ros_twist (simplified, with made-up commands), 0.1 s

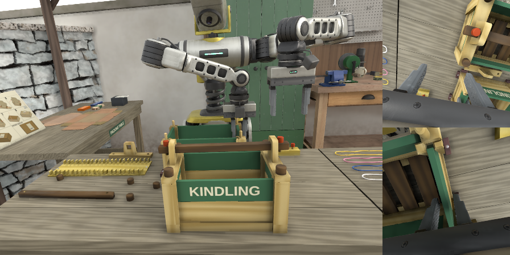R 308 82 126, 0 0 -100, 1 100 0, 27. L 488 201 258, 0 0 -100, 2 -100 0, 73. Base. Camera 1173 2 433, -95 -10 -30, -9 99 -7

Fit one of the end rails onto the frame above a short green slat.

right_twist: {linear: {x: 0.000, y: -0.011, z: 0.119}, angular: {x: 0.00, y: 0.00, z: 0.00}}
right_gripper: {position: 0.027}
left_twist: {linear: {x: 0.000, y: 0.000, z: 0.000}, angular: {x: 0.00, y: 0.00, z: 0.00}}
left_gripper: {position: 0.073}
cmd_vel: {linear: {x: 0.000, y: 0.000}, angular: {z: 0.00}}
